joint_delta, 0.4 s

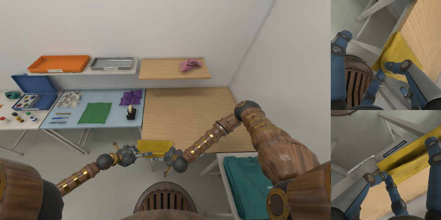R joints 25 68 -145 125 8 -78 119, 401 -42 818, 46 11 -88, 86 21 47, 0, tips 0 -8 180, 124 0 173, 1 6 182, -124 0 173. L joints 107 56 -147 124 -154 38 41, 413 211 817, 44 -41 -80, 88 2 47, 0, tips 0 9 177, 115 0 177, -1 -10 177, -114 0 177. Torso joints 492. Base. Head 0 52. Camera 109 2 1730, 61 0 -79, 0 -100 0

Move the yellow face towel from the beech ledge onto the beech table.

R501500500500501500498510t500494499i522500485m499509495r480500485 L500500501499501500498500t500496498i500500500m501508496r500500500 B500500500 E500500
